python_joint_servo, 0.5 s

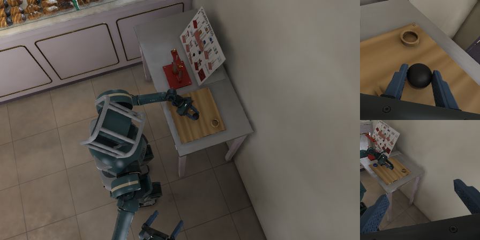R joints 118 124 -51 116 -32 93 -47, 176 -398 545, 69 60 -40, 72 -55 43, 110. L joints 0 23 -6 106 -126 57 -38, 485 183 61, 58 -55 -60, -69 -73 0, 40. Torso joints 440. Base. Camera 193 -478 1819, 10 35 -93, 97 -26 1
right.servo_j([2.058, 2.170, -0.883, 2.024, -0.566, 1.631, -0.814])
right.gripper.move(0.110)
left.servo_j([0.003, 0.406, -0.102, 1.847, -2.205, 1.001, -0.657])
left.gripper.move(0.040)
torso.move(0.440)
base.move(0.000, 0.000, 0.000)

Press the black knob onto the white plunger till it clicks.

right.servo_j([2.059, 2.170, -0.884, 2.024, -0.566, 1.631, -0.815])
left.servo_j([-0.206, 0.489, 0.181, 2.151, -2.237, 1.087, -0.410])
left.gripper.move(0.031)
